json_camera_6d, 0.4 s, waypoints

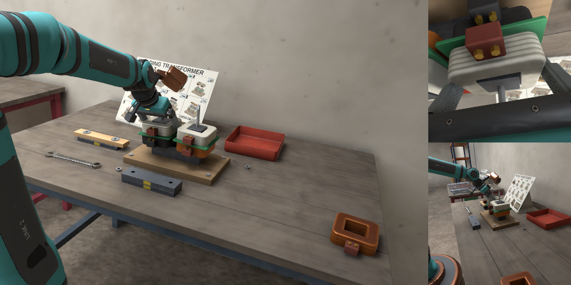R -175 -59 1099, 18 57 80, -93 -16 33, 104. Camera 520, 8 -92 -39
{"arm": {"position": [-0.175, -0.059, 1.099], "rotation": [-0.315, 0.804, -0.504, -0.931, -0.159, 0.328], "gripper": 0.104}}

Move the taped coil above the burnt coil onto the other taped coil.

{"arm": {"position": [-0.174, -0.072, 1.093], "rotation": [-0.346, 0.799, -0.492, -0.928, -0.214, 0.305], "gripper": 0.094}}
